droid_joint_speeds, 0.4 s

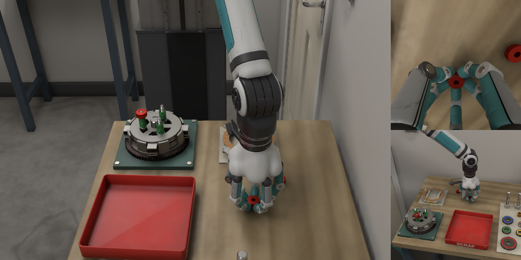R joints -19 68 66 0 46 -44, 685 213 875, 0 0 -100, 46 89 0, 20, tips 0 -18 146, 18 -5 146, 11 15 146, -10 15 145, -16 -6 146. Torso joints 816. Base. Camera 1372 173 1562, -80 -8 -59, -7 100 -5

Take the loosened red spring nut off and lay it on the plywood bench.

[0.00, 0.04, -0.01, 0.01, -0.03, 0.02, 0.87, 0.000, -0.041, 0.021, 0.053, -0.020, 0.033, 0.027, 0.049, 0.030, -0.031, 0.043, 0.030, -0.050, -0.011, 0.030, 0.000, 0.000, 0.000, 0.000]
